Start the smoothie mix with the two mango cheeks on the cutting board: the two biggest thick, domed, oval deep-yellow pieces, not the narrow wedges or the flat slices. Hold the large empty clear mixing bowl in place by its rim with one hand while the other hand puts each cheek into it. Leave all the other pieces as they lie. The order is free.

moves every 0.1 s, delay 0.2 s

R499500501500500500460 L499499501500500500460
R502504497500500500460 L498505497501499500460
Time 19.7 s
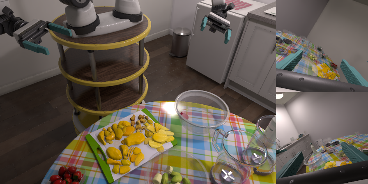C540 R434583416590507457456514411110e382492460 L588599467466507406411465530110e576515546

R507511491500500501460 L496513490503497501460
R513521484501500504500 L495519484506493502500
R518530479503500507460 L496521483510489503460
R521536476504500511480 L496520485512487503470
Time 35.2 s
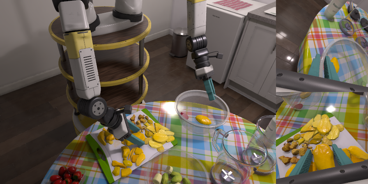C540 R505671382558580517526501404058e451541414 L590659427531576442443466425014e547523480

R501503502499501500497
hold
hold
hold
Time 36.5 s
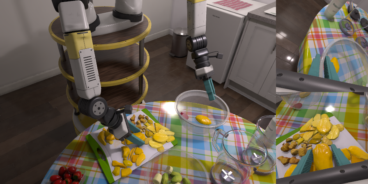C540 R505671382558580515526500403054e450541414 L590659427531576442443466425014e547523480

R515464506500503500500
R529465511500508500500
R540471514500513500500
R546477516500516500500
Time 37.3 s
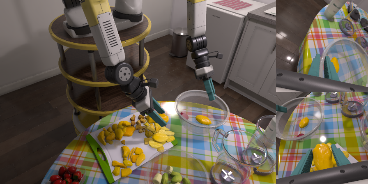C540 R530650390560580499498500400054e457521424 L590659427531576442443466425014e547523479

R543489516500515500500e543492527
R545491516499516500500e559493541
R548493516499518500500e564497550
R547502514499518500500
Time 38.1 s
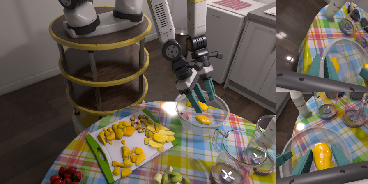C540 R572651403551580469448500414054e501523458 L590659427530576442443466425014e547523479

R509533498
R503524498
R501517499500501500515
R500509500
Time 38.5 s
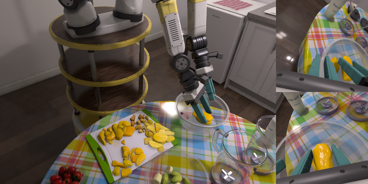C540 R577665402550580466445499417054e510536463 L590659427530576442443466425014e547523480

hold
R498500500
hold
hold
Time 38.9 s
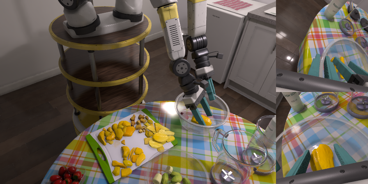C540 R578668402549580466444499417069e512541463 L590659427530576442443466425014e548523480

hold
hold
hold
R498499500
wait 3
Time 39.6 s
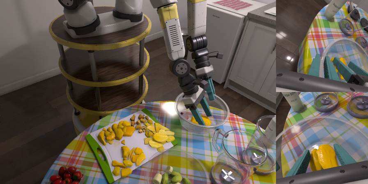C540 R577668402549580466444499417069e512541463 L590659427530576442443466425014e548523480

R497488501 L499500500500500500526
R493476502500499499500
R486465506
R477461509500500499500
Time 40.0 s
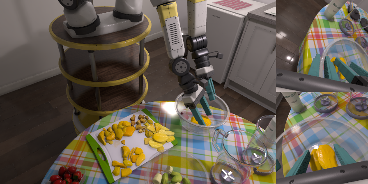C540 R576663402550580466444500417069e510536463 L590659427530576442443466425014e548523480

R472459511499500498500
R469460512498500497500 L499497501
R470461512498500497500 L496490507
R471464511499500498500 L493482513
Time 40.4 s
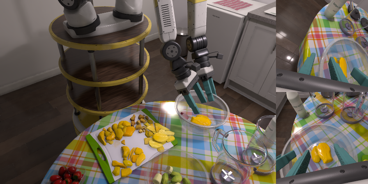C540 R565646406553577465445500417069e505518470 L590659427530576442443466425040e548523480

R477471509499500498500 L491472519
R484480506 L489466524
R491490504 L490463526
L493464525
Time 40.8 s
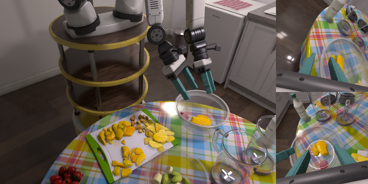C540 R556635410555575464445500417069e500508475 L587650434530576442443466425040e546516483

L495471519
L496480513
L498489507
hold
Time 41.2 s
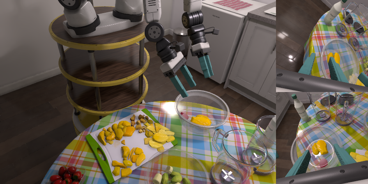C540 R555633410555575464445500417069e498506476 L584637443530576442443466425040e543502494

L499499500
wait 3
L498499500
hold
hold
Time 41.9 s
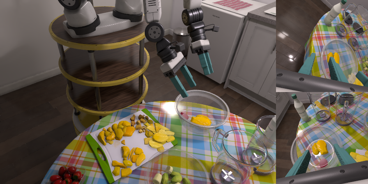C540 R555633410555575464445500417069e499506476 L584635444530576442443466425040e542499496

hold
hold
hold
hold
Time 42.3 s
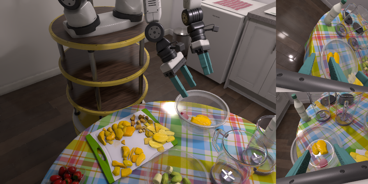C540 R555633410555575464445500417069e499506476 L584635444530576442443466425040e542499496

hold
hold
hold
hold
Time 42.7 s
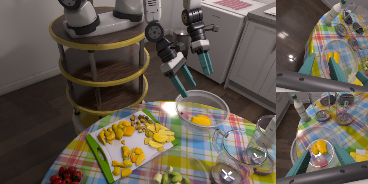C540 R555633410555575464444500417069e499506476 L584635444530576442443466425040e542499496

done
